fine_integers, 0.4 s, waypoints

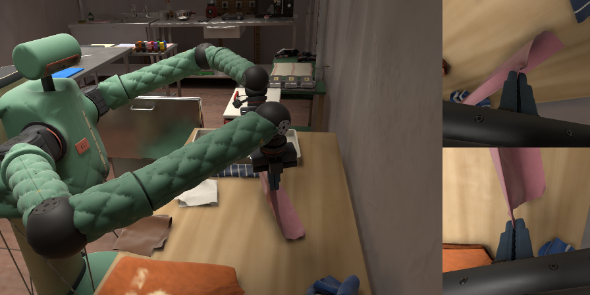R 842 -346 211, 5 18 -98, 98 17 8, 2. L 802 -78 206, 6 -34 -94, 75 64 -18, 2. Base. Camera 799 -1165 746, -10 88 -46, 99 9 -4
84153,-34629,21076,-19605,-23386,-2679,199,80236,-7817,20632,11887,26592,-4207,187,0,0,0

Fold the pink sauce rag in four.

79757,-35320,18421,-19533,-23534,-3045,466,76054,-8398,18127,12453,26042,-4548,47,2,2,-1
